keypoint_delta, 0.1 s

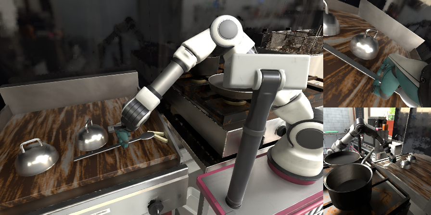R -169 477 577, -7 100 -2, -50 -2 87, 6, tips 18 32 107, 18 60 108, 6 45 63, -10 42 56. Camera 497, 0 46 89, 100 1 0

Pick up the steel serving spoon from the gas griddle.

R501500503497499505502499494t501509495i502490494m500500500r500500501
